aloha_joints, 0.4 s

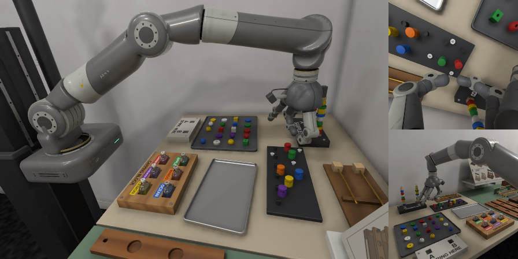R joints -7 55 -3 48 -23 93 -127, 783 82 64, -2 3 -100, -23 97 3, 14, tips 0 -20 158, 30 125 157, 0 17 160, -30 121 160. Torso joints 610. Base. Camera 606 -521 391, -20 88 -43, 98 17 -11
[-0.127, 0.957, -0.060, 0.838, -0.407, 1.630, -2.220, 0.09, 0.000, -0.020, 0.158, 0.030, 0.125, 0.157, 0.000, 0.017, 0.160, -0.030, 0.121, 0.160, 0.610, 0.000, 0.000, 0.000]

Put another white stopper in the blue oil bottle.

[-0.123, 1.007, -0.053, 0.748, -0.426, 1.669, -2.275, 0.09, 0.000, -0.020, 0.158, 0.030, 0.125, 0.157, 0.000, 0.017, 0.160, -0.030, 0.126, 0.156, 0.610, 0.000, 0.000, 0.000]
